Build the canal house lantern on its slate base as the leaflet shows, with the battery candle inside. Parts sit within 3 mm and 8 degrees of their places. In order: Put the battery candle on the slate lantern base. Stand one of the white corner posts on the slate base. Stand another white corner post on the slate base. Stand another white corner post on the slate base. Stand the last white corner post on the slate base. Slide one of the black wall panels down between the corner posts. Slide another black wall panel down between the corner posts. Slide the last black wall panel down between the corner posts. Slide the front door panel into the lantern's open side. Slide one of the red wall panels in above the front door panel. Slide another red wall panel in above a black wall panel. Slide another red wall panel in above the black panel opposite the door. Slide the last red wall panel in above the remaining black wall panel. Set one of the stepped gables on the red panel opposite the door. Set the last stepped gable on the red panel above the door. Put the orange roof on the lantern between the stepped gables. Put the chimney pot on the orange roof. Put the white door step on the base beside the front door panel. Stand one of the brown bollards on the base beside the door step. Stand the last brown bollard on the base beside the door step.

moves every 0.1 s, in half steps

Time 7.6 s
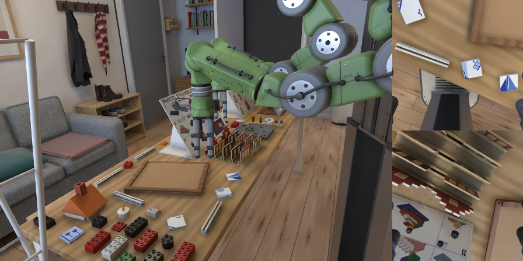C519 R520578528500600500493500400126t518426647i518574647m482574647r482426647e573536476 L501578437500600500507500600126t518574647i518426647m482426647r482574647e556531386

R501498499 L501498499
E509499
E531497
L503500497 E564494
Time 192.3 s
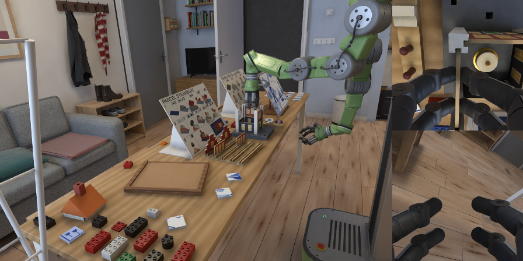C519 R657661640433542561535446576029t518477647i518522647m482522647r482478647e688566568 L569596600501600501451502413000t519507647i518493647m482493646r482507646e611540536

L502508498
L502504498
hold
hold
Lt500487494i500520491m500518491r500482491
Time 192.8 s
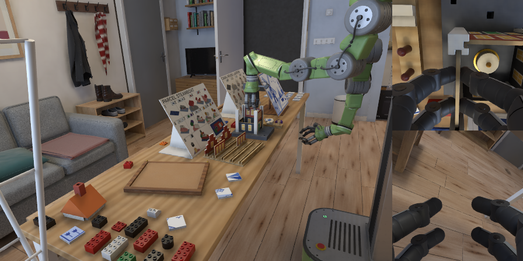C519 R657661640433542561535446576029t518477647i518522647m482522647r482478647e688566568 L569597600501600502451502413000t519507647i518493647m482493646r482507646e611540535

Lt500496498i500507497m500506497r500494497
Lt500501500i500499500m500499500r500501500
Lt500501500i500499500m500499500r500501500
Lt500501500i500498500m500498500r500501500
Lt500502500i500498500m500498500r500502500
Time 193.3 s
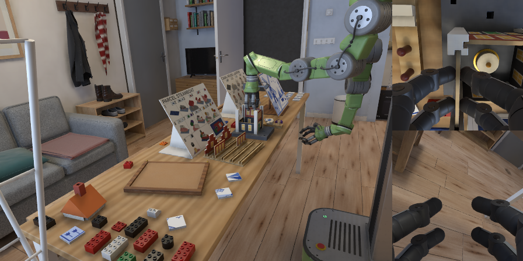C519 R657661640433542561535446576029t518477647i518522647m482522647r482478647e688566568 L569598600501600502451502413002t519509647i518491647m482491647r482509646e611540535

Lt500506500i500494500m500495500r500505500
Li500494499m500495500r500506500
Li500496499r500504500
Lt500501500m500498500
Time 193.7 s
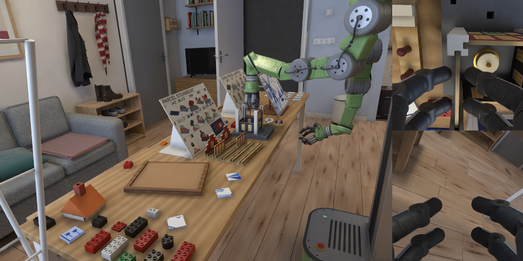C519 R657661640433542561535446576029t518477647i518522647m482522647r482478647e688566568 L569598600501600502451502413013t519515647i518485647m482486647r482514646e611541535

L500494498
L500482498
L502466498
L502450498
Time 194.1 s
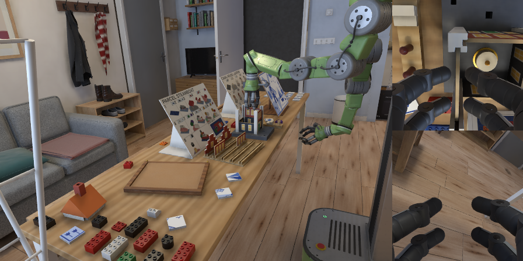C519 R657661640433542561535446576029t518477647i518522647m482522647r482478647e688566568 L569594600501600502451502413013t519515647i518485646m482486647r482515646e611539535

L502440496500498500500
L497436490500488500500
L491440477500476498500e493474493
L478448448500458498500
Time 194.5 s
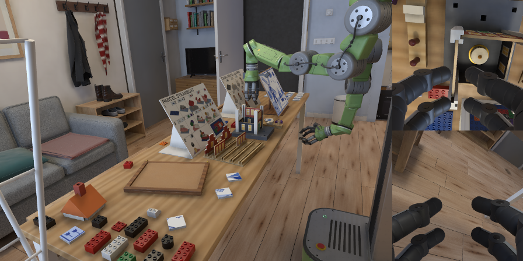C519 R657661640433542561536446576029t518477647i518522647m482522647r482478647e688566568 L568581598501600502459502409013t519515647i518485646m482485647r482515646e610533535

L464462418498444498500
L453482391498428498500
L447500375498416500500
L447522371496412500500
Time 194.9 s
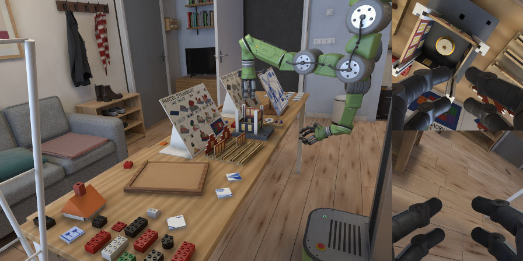C519 R657661640433542561535446576029t518477647i518522647m482522647r482478647e688566568 L558577577500600502509502400013t519515647i518485646m482485647r482515646e610532522

L447538375496412498500
L450558385498416498500e500530446
L456572400498422500500
L469584425498436502500
